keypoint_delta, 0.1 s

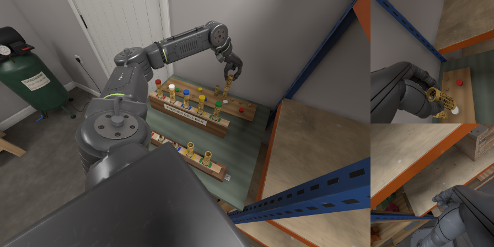R 366 490 -213, -63 48 61, 74 62 28, 81, tips 13 -10 103, 18 89 104, 3 90 105, -11 90 102, -24 88 86. L 199 373 538, 0 100 1, -99 0 -13, 17, tips 13 -24 105, 20 -53 106, 5 -54 105, -8 -36 48, -18 -34 44. Base. Head 53 53. Camera 595, 0 80 61, 100 0 0

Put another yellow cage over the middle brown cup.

R500500500 L458465459513500504484501492t502490498i499507498m500503499r500500500l500500500 B500500500
